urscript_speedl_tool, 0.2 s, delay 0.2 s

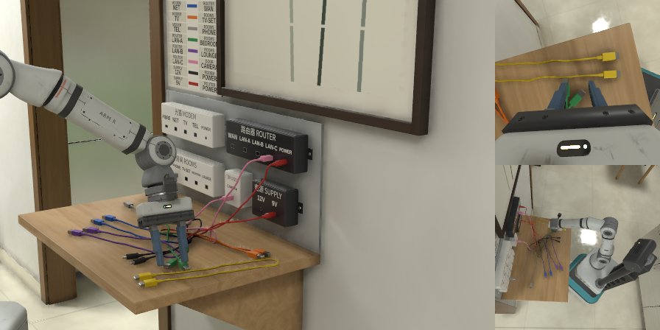R -157 537 1423, 17 92 -35, -91 1 -42, 42. Base. Camera 564, 0 23 97, 100 0 0

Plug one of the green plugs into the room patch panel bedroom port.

speedl(in_tool([0.003, -0.029, -0.001, 0.00, 0.00, 0.00]), a=5)
rq_move(159)
set_base([0.000, 0.000, 0.00])
